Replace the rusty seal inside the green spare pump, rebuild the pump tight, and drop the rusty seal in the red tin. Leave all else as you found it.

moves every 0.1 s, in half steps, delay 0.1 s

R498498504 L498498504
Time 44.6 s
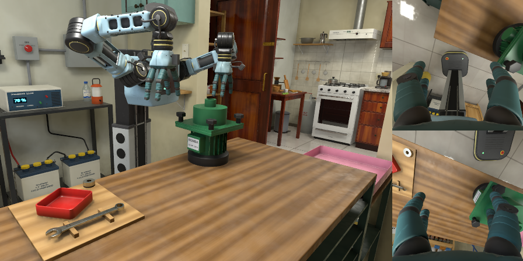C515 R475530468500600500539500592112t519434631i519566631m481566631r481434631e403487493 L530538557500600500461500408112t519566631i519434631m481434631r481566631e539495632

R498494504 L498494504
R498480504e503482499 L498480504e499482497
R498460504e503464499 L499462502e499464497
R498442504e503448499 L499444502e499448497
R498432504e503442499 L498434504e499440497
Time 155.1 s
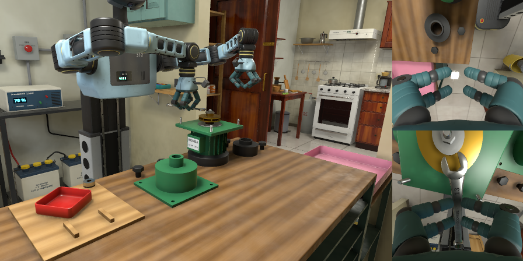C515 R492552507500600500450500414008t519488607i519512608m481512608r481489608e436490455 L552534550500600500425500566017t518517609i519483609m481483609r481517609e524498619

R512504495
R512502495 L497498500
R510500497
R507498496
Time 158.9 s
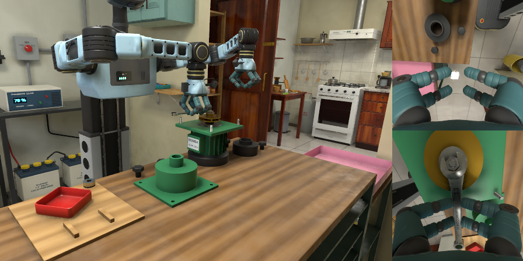C515 R500553486500600500557500418008t519487608i519511608m481511608r481489608e432495450 L552534550500600500425500566017t518517609i519483609m481483609r481517609e524498619

hold
hold
R495498504500506500500 L483498480
R491498505500512500500 L467498458
R487498500500512500500 L440496420499502498500
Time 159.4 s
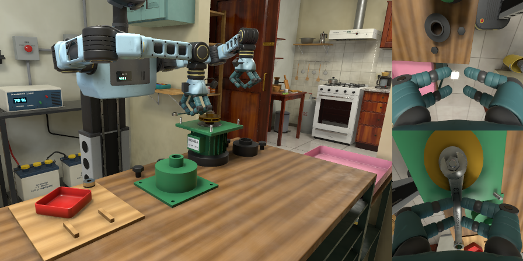C515 R500553486500600500557500418008t519487608i519511608m481511608r481489608e432495450 L552534550500600500425500566017t518517609i519483609m481483609r481517609e524498619

R485498492 L421496391
R480498483 L406496370e528480400
R478492477t500511492i500484486m500484487 L398496361500502500500e524472386
R479476478500502500500 L394496359
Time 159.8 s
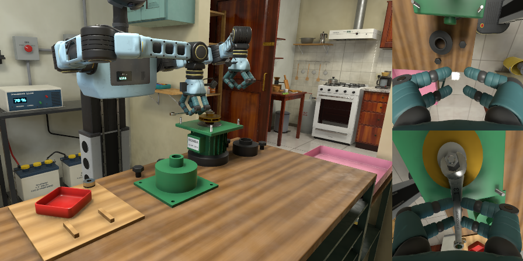C515 R498552486500600500553500415008t519487608i519511608m481511608r481489608e431495448 L542534536500600500425500567018t518517609i519483609m481483609r481517609e528496609

R482462479500510500500e481476490 L394498359
R471468451500538500500 L395502361
R456488417500568500500 L401510369497502500500
R439514381500596500500 L424528402
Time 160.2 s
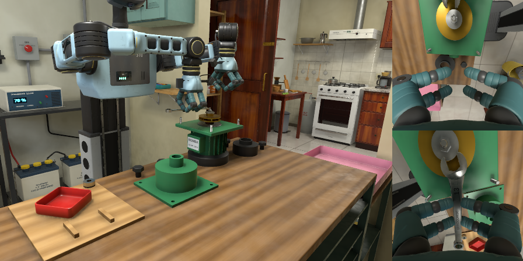C515 R495548481500600500548500412008t519487608i519511608m481511608r481489608e427492446 L526533514500600501426500567018t518517609i519483609m481483609r481517609e530492588

R428530362500612500500 L451544436
R423540353500620500500 L477540473
R424544355500622500500
R424546355500622500500
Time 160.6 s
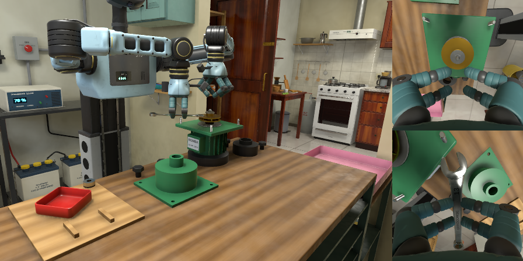C515 R486552461500600500495500400008t519487608i519511608m481512608r481489608e413494437 L517539501501600500426500568018t518517609i519483609m481483609r481517609e529493576

R424546355498622501500
R423546353498622501500e421520481 L498500501
R424544352498622501500e429516487
R424546352498622501500e435516492
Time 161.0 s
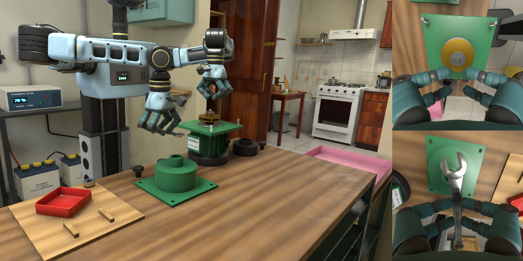C515 R474559439500600501435501424008t519487608i519511608m481512608r481489608e397498432 L517540501500600500426501568018t518517609i519483609m481483609r481517609e529493576

R424544352500622500500e448518494
R424546352500622500500
R424544352498622501500
R424544352498622501500
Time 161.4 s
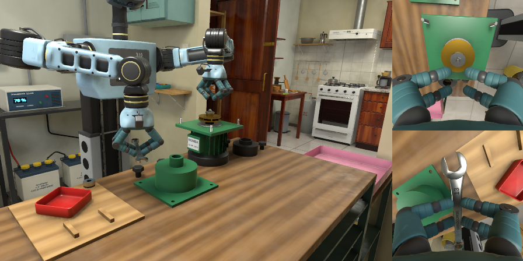C515 R463566415500600501402501480008t519487608i519511608m481511608r481489608e388500431 L517540500500600500426501568018t518517609i519483609m481483609r481517609e529494576

R425544353498620501500
R429548361498616501500
R435552374498606501500
R452554410498578501500
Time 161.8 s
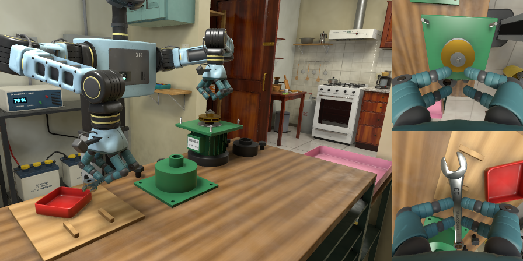C515 R451574392500600501410500544008t519487608i519511608m481511608r481489608e386504431 L517540500501600500426501568018t518517609i519483609m481483609r481517609e529494576

R473552447497546500500
R489538478
hold
hold
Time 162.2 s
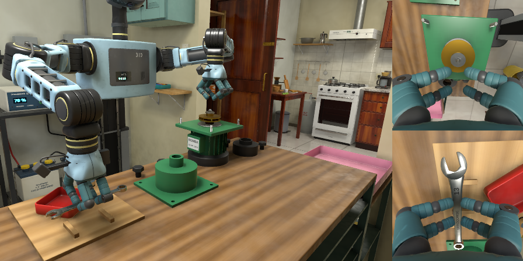C515 R445582380500600501430499572008t519487608i519511608m481511608r481489608e390509431 L517540500501600500426501568018t518517609i519483609m481483609r481517609e529494576

hold
R501498504498500501500
hold
hold
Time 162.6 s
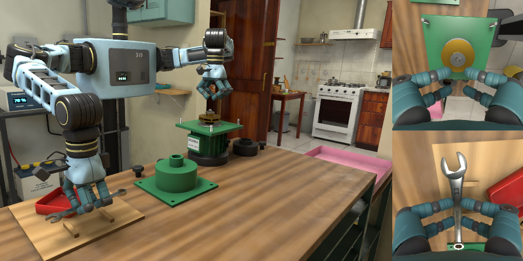C515 R445583380500600501431500572008t519487608i519511608m481511608r481489608e391509431 L517540500501600500426501568018t518517609i519483609m481483609r481517609e529494576

hold
hold
R500496506 L500500506
R501496507 L501500507
hold
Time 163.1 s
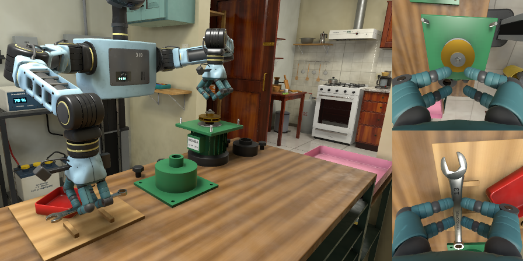C515 R445583380500600500431500572008t519487608i519511608m481511608r481489608e391509431 L517540500501600500426501568018t518517609i519483609m481483609r481517609e529494576

R502496506
R501496504
hold
hold
R498512504499500498500 L498520501500494500500t500499500i500501500m500501500r500499500
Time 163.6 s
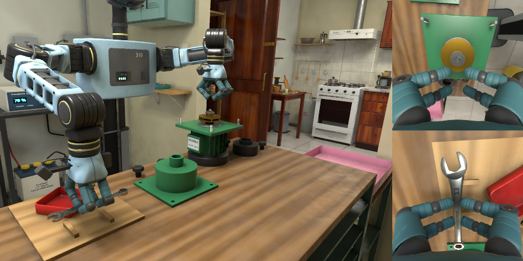C515 R445583380500600500431500572008t519487608i519511608m481511608r481489608e391509431 L517540501501600500426501568018t518517609i519483609m481483609r481517609e529494576

R498528504 L497540500500488500500t500497499i500504498m500504498r500496498
R498546504 L496558501t500498499i500502499m500503499r500498499
R500552503 L497560500t500500501i500500501m500500501r500500501
R500548503 L498546501t500501501m500498501r500501501
